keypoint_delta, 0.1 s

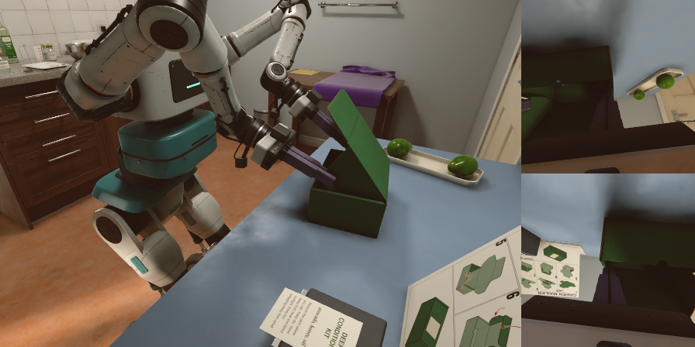R 153 322 571, 84 38 -38, 42 -4 91, 2. L 230 311 760, 75 58 -31, 36 3 93, 3. Base. Camera 438, 0 48 88, 100 -1 0

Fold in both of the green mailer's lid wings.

R502505498499498496503499504 L502505499503498503499499495 B500500500
